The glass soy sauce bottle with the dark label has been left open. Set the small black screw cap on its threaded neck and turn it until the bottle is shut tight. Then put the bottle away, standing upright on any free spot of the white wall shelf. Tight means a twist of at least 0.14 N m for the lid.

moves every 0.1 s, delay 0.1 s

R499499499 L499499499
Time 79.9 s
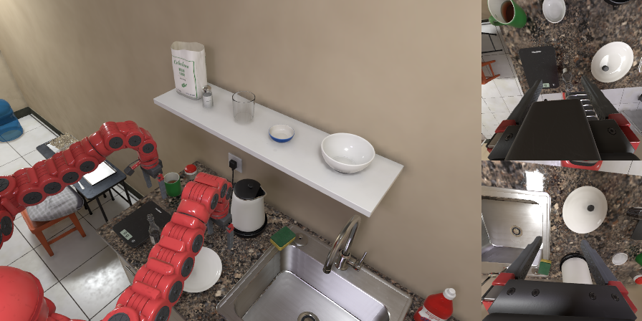C540 R483725414500600500423500564080e465659368 L418723468500600500577500436080e376657442

R499496499 L499496499
R499489499e501490502 L499489499e502490502
R499481499e501481502 L499481499e501481502
R499476498e501476502 L499476499e502475501
R499479498 L498479499
R499486498e501487502 L499486499e502487502
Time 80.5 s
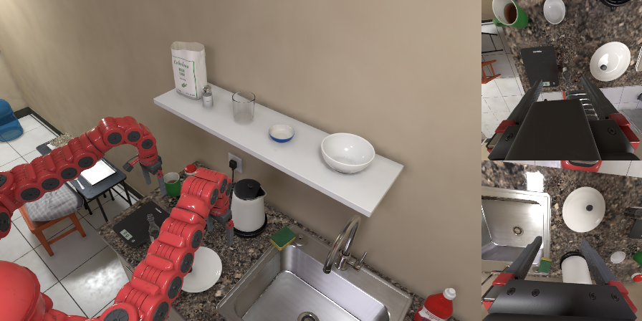C540 R483718414500600500423500564080e465652368 L418717468500600500577500436080e376650442

hold
R500498500
L499499499
hold
hold
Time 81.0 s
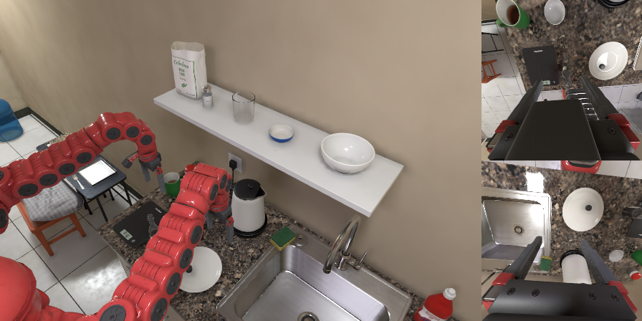C540 R483716414500600500423500564080e465650368 L418715468500600500577500436080e376649442

R498502500500496500470 L497501498499502498500
R497508503500490500500 L496504498496505496500
R494518508500480500500 L493510497492511493500
R491527513500470500500 L490515495488517489500
R489535518500461500500 L487520494485522485500
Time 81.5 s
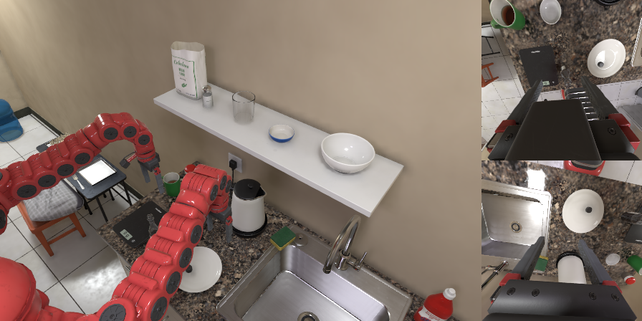C540 R482721416499600499414500551054e464652371 L417717468505600494571492430080e371654445

R487540520500455501500 L485522493484526481500
R484542519500452501500 L483525492484527478500
R483543517500451500500 L482527491486528476500e459507527
R482543515501450500500 L481528491490527473500e457498524
R480542512502450500500 L479529491493526470500
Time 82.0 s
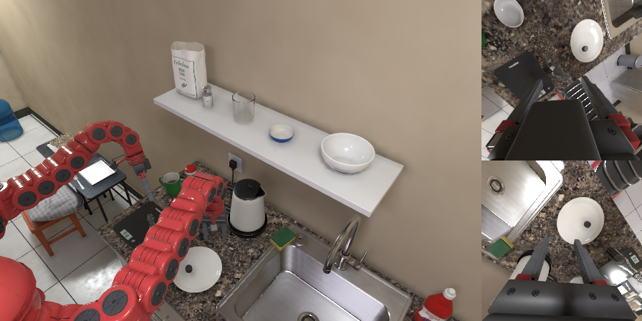C540 R476739425498600498401498484050e460660381 L411728464526590466531459414080e355664454

R478542508502450500500 L477532493497523466500e453528514
R476540506502450499500 L482531492501521465500e459544507
R474538504502450499500 L483533493505517465500e459549498
R472536499501451500500 L486533493509514464500e462564491
R469534494501451500500 L489535493512510464500e466570481
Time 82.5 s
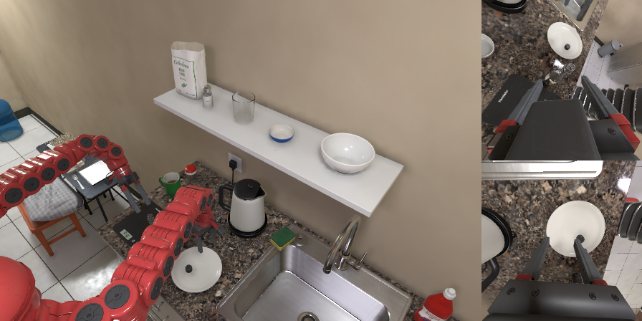C540 R466758428499600499441499420050e453670384 L403743462554569452478456413080e335683455

R467530489501451500500e482506503 L491534493513506464500e469567479
R467524487502454500500e480496504 L493532494514503468500e475558480
R470519484501461500500e480493504 L494528495513501472500e481550483
R478513487501472500500e483494504 L496520496510500480500e490538486
R486508491501482500500e488495505 L497513497507499488500e495527490
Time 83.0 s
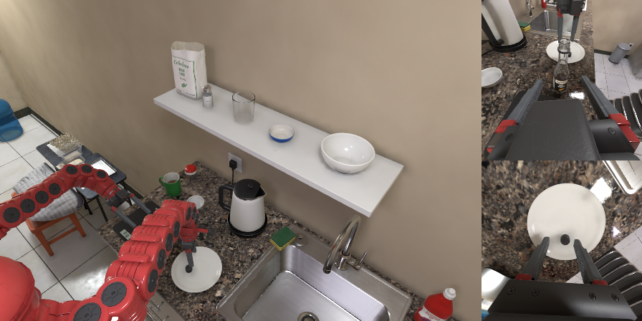C540 R452770423500600499506499400050e445670385 L399757460579544458457492410080e324708446

R493503495501490500500e493496505 L499506498504499494500e498513495
R496500496500495500500e495497505 L499502499503500497500e498503501
hold
hold
hold
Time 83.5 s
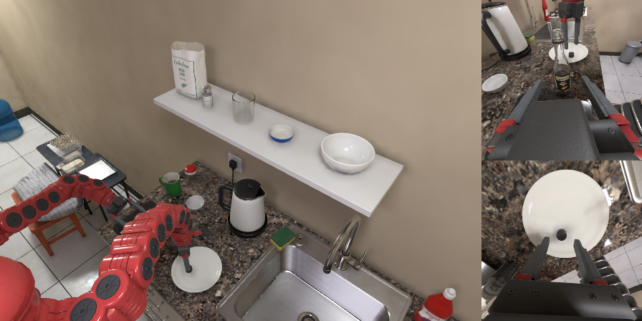C540 R449772422500600500518500402050e442668386 L399760459583539461457500410080e323711445

L500498498
hold
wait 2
R500498498 L500498497
R500497497e499496503 L500497496
hold
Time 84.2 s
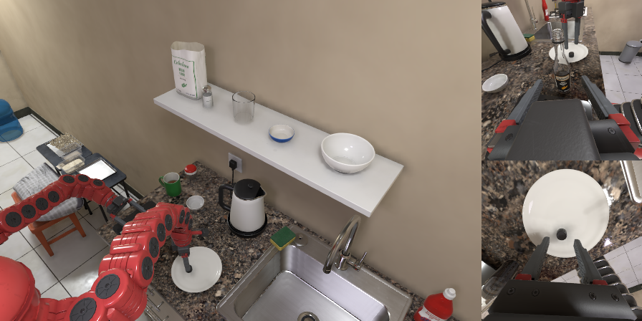C540 R449772421500600500518500402050e442668386 L399760459583539461457500410080e323711445

hold
hold
R501501498500500500494 L503500496500500500492
R501505498500500500490 L508502494
R500511499 L517507489
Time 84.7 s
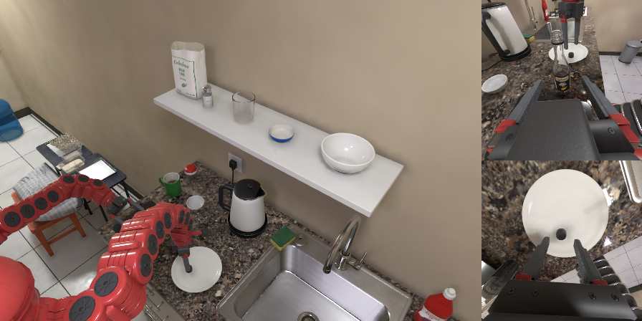C540 R449772421500600500518500402050e442667387 L399760458583539461457500410080e323711445

R500515499 L525511485
R501519499 L532514482499500500489
R500521499 L534515481e525512492
R501518499 L530513483
R501514498 L524510486
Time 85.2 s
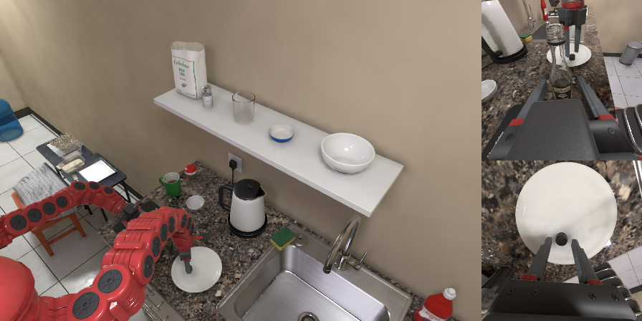C540 R449781422500600500518500402040e443674390 L413767452583539460457499410061e333716442

R499509498 L516506491
R499505498 L510503494
hold
hold
R500499499
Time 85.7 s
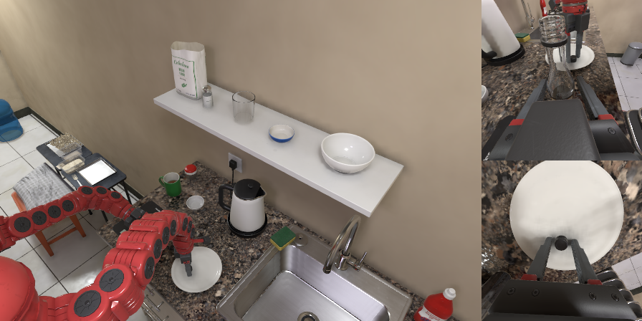C540 R449784422500600500518500402040e443676390 L418769450583539460457499410061e336718440

hold
R500499498500500500460 L499499498500499500460
L499499498500499500460
L499498498500500500460
L499498499501500500460
L500498499501500500490
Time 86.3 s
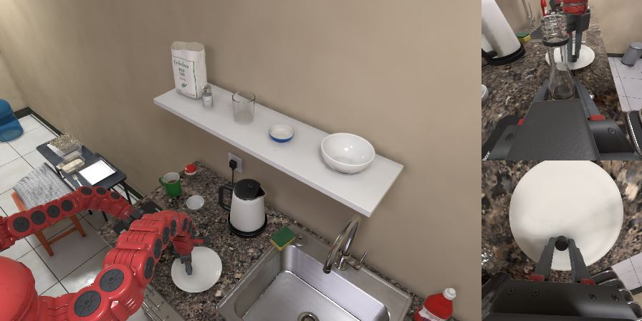C540 R449784421500600500518500402026e443676390 L418769450583539461457499410046e336717440

L500498499500500500490
R499497499 L500497498500500500490
R500494500 L500494498
R500486503500499500500 L501490498
R499476507500498500500 L503484499
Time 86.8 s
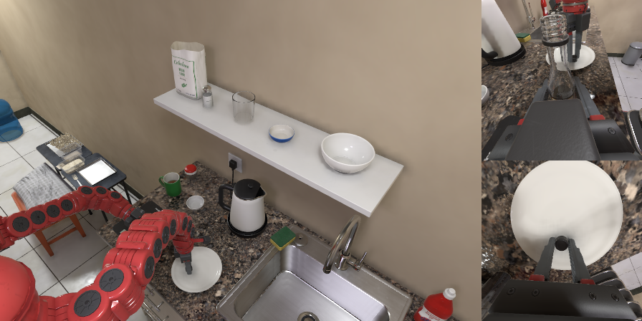C540 R450782422500600500519500402026e443675390 L418768450583539461458500409046e336716440

R498466514500496500500 L509481500500498500500
R497457521500494500500 L516481501500494500500
R497450527500492500500 L522486501500491499500
R496446530500491501500 L526491503500489500500
R494446528499491501500 L525495503500490500500
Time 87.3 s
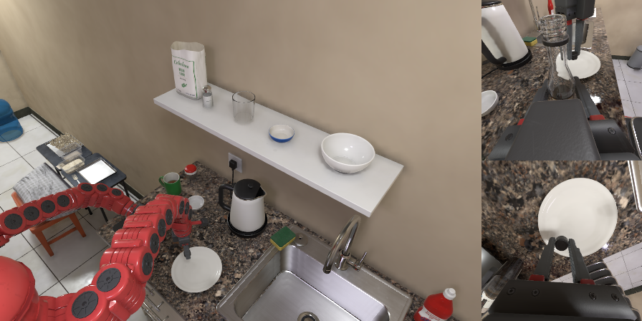C540 R448764432501600500528500404026e441665391 L425762451587539468466500406046e336711440

R492445527499490501500 L520497501500492500500
R490444524500490501500 L511498501
R486443521500489500500
R482445518501488500500e490476510
R476449517501486500500e488485509 L500498499
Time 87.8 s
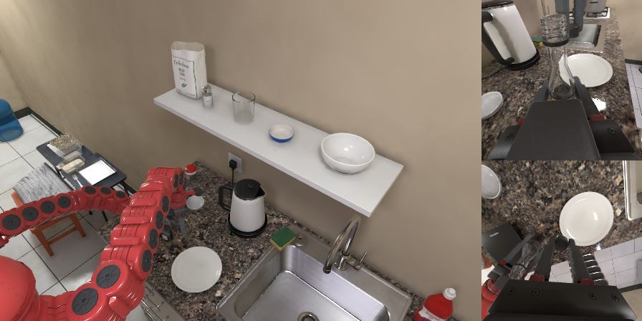C540 R443740443500600500543500410026e439656395 L430761452589539475473500404046e338710438

R471457514500484500500e484495510 Le503502500
R465466514500482500500
R463478512500481500500
R462490511500482500500
R467498508500484500500
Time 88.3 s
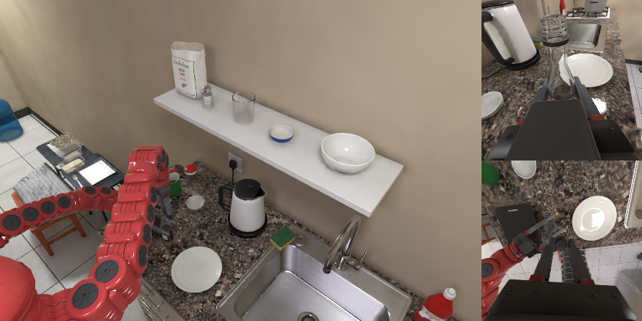C540 R428726449500600500566500424026e429653399 L430761452589539475473500404046e339710438

R476501505500489500500
R486501502500493501500
R494501500
R498500499
hold
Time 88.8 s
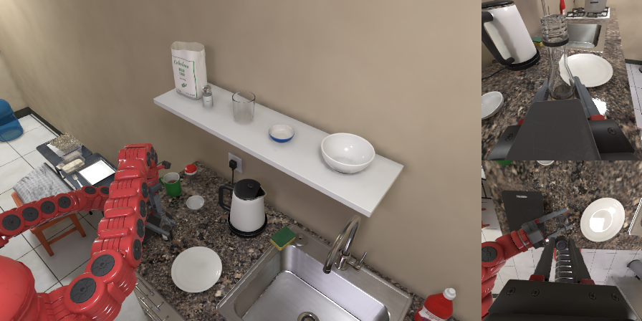C540 R421727451500600500573500432026e425653401 L430761452589539475472500404046e339710438

hold
hold
hold
hold
R501499499
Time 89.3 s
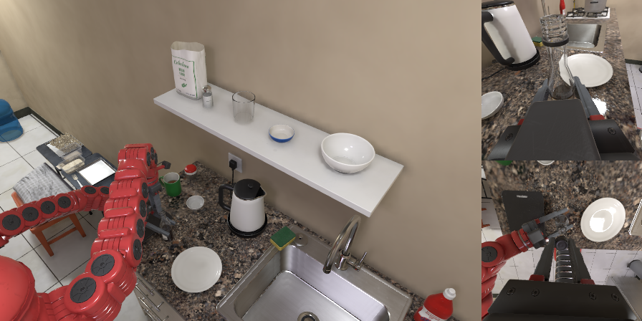C540 R421727451500600500573500432026e425653401 L430761452589539475473500404046e339710438

R502499500
R503500502
R503500502
R503501503
R504501502500500499500
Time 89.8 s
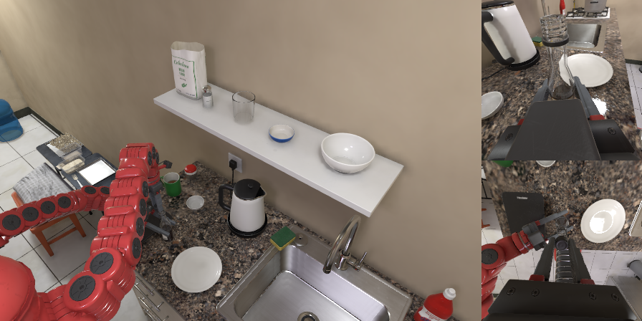C540 R422728452500600500573500432026e425653403 L430761452589539475472500404046e339710438

R504501502
R504502502
R504502502
R503503501
R501503500
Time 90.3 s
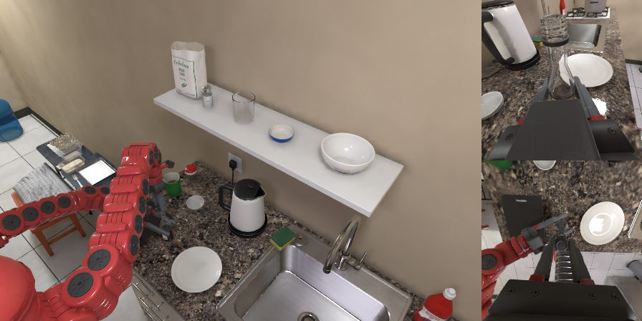C540 R424729454500600499573499432026e425653405 L430761452589539475473500404046e339710438

R501504499501500500500
R500504499
R500505498
R500505498
R500505498
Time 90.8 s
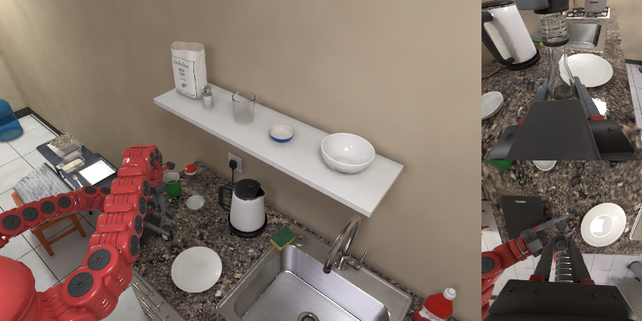C540 R424732454500600500573500432026e425655405 L430761452589539475473500404046e339710438

R500505498
R499505498
R500505497
R500505497
R501505498
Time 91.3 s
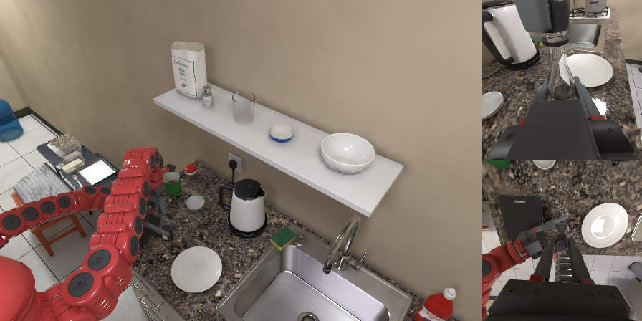C540 R424735454500600500573500432026e425656405 L430761452589539475472500404046e339710438

R500505498
R500504498
R500498498 L500498498
hold
hold
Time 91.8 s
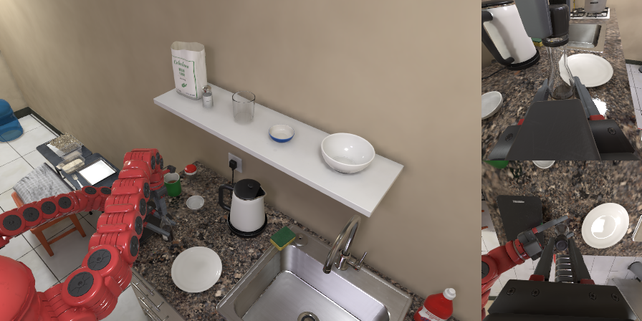C540 R424736455500600500573500432026e424657405 L431762452589538474472499404046e339711438

hold
hold
hold
R500499498500504500500
R500499498500516500500
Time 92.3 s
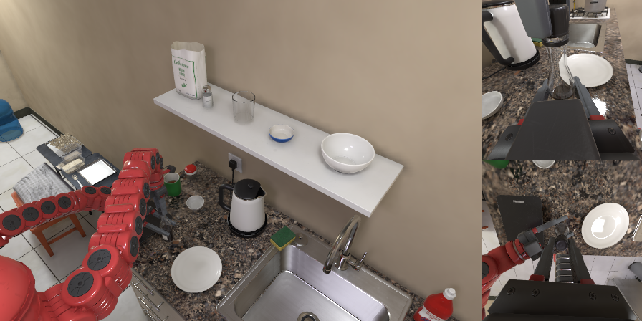C540 R424736455500600500573500431026e424657405 L430762452589539474472499404046e339711438

R500500497500531500500
R500501497501546500500
R500501497501556500500
R500501497500562500500
R500500497500563500500
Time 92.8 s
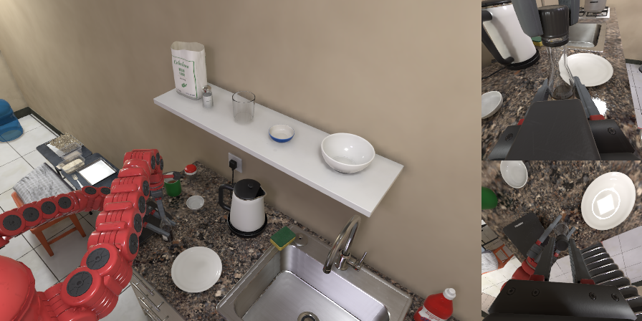C540 R424736454500600500513500401026e424654405 L430762452589539474472500404046e339711438

R500499498500564500500
R499499498500563500500 L499497499
R499499497500563500500
R499500498501563500500 L499497499
R499499497500564499500
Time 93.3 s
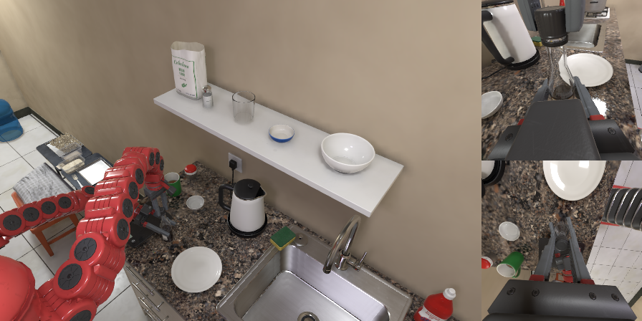C540 R424736454500600500425500434026e420645409 L430762452589539474472500404046e339711438

R499499497500564499500
R499500498500563500500
R499501498500563500500
R500500498500563500500
R500498499500563499500
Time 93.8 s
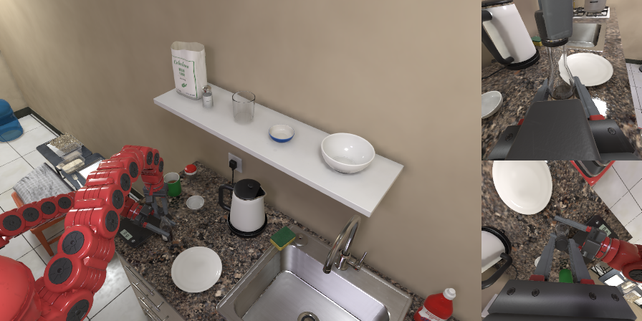C540 R423737454500600500403500526026e418642410 L430762452589539474472500404046e339711438

R500496499500563500500
R500495500500563500500
R500495500500564500500
R500495500500564500500
R500495500500564500500
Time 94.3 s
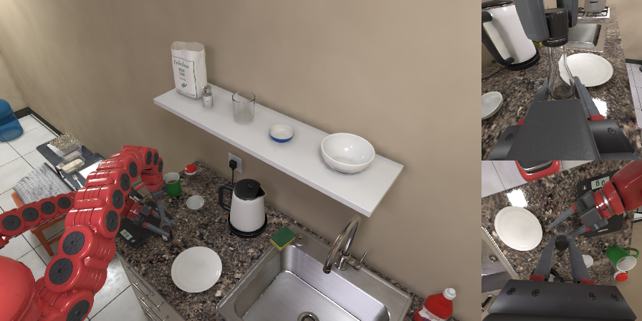C540 R423736454500600500458500591026e418642410 L430762452589538475472500404046e339711438

R501496500500563500500
R501496500500563500500
R501497500500561500500
R501497500500556500500
R501497499500548500500
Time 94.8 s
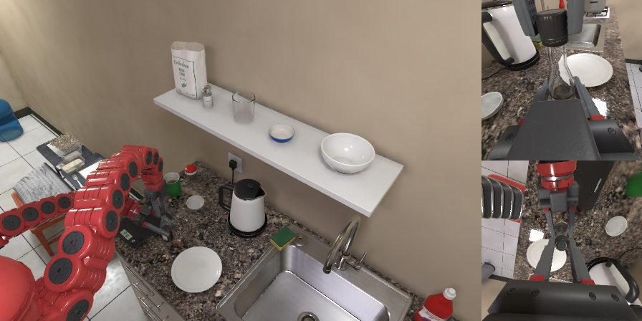C540 R423736454500600500551500586026e418642410 L430762452589539474472500404046e339711438

R500497499500539500500
R501497499500529500500
R499497499500517500500
R498498499500508500500
hold
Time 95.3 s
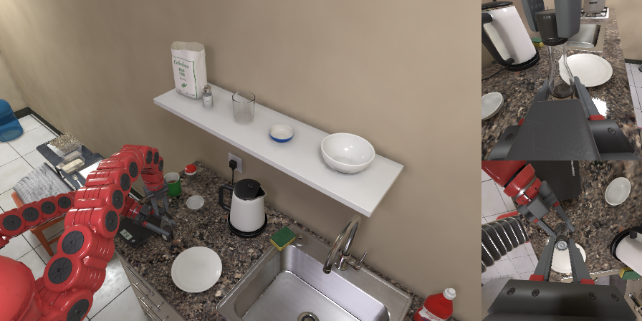C540 R424736454501600500585499553026e417642410 L430761452589538474472500404045e339711438

hold
hold
R499498498500500501512e506508498
hold
hold
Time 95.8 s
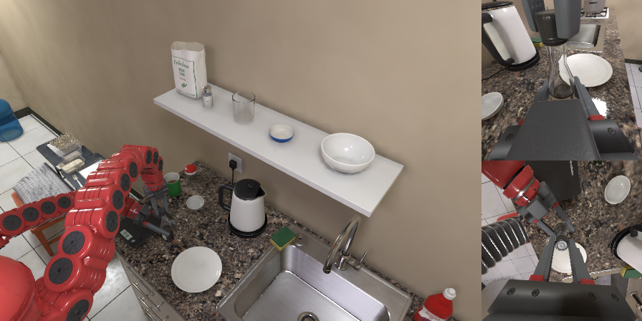C540 R424736454501600500585499552027e418643410 L430761452589539474472500404044e339711438

R499498498
hold
hold
R500498498500500500506
R500494498e503502499
